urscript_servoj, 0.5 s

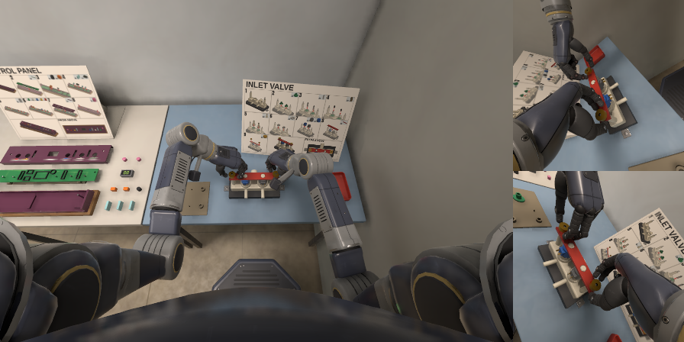R joints -5 3 -7 91 15 -60 -25, 454 -71 128, 0 1 -100, 83 56 0, 31, tips 15 24 125, 24 70 125, 6 70 125, -10 41 65, -21 40 59. L joints 1 19 -4 74 38 -88 -83, 451 86 128, 0 0 -100, -7 100 0, 31, tips 15 -24 124, 24 -70 125, 6 -70 126, -10 -40 66, -21 -40 59. Torso joints 775. Base. Head 0 62. Camera 98 0 817, 47 0 -88, 0 -100 0
servoj([-0.0944, 0.0513, -0.1257, 1.5895, 0.2656, -1.0419, -0.4289]) # right
rq_move(173) # right
set_thumb([0.015, 0.024, 0.125]) # right
set_index([0.024, 0.070, 0.125]) # right
set_middle([0.006, 0.070, 0.125]) # right
set_ring([-0.010, 0.041, 0.065]) # right
set_little([-0.021, 0.040, 0.059]) # right
servoj([0.0262, 0.3235, -0.0766, 1.2870, 0.6608, -1.5290, -1.4564]) # left
rq_move(173) # left
set_thumb([0.015, -0.024, 0.124]) # left
set_index([0.024, -0.070, 0.125]) # left
set_middle([0.006, -0.070, 0.126]) # left
set_ring([-0.010, -0.040, 0.066]) # left
set_little([-0.021, -0.040, 0.059]) # left
set_torso([0.775])
set_base([0.000, 0.000, 0.0000])
set_head([-0.0004, 1.0807])

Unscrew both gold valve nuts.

servoj([-0.2866, 0.0740, -0.2641, 1.5675, -0.4569, -1.1936, 0.8712]) # right
rq_move(171) # right
set_index([0.023, 0.070, 0.125]) # right
set_ring([-0.010, 0.040, 0.066]) # right
set_little([-0.021, 0.039, 0.059]) # right
servoj([0.0088, 0.6322, -0.2527, 0.8687, 0.6968, -1.8289, -2.1007]) # left
set_index([0.024, -0.070, 0.126]) # left
set_middle([0.006, -0.070, 0.125]) # left
set_ring([-0.010, -0.040, 0.065]) # left
set_little([-0.021, -0.039, 0.059]) # left
set_base([0.000, 0.000, 0.0001])
set_head([-0.0028, 1.0796])
